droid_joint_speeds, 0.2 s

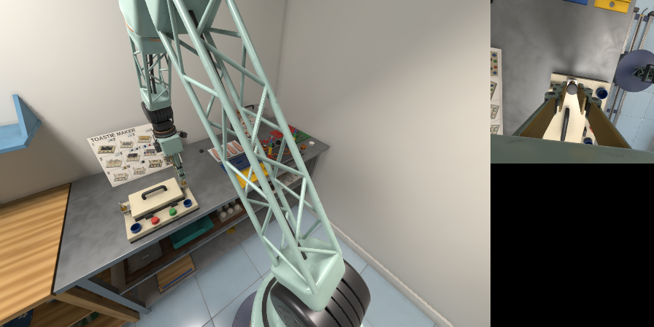R joints -7 34 109 0 37 96, 745 84 155, 0 0 -100, -100 -2 0, 29. Torso joints 154. Base. Camera 50 161 743, 63 -44 -64, -57 -82 0

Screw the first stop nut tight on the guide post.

[0.00, 0.00, 0.01, -0.02, -0.02, 1.58, 0.87, 0.000, 0.000, 0.000, 0.00]
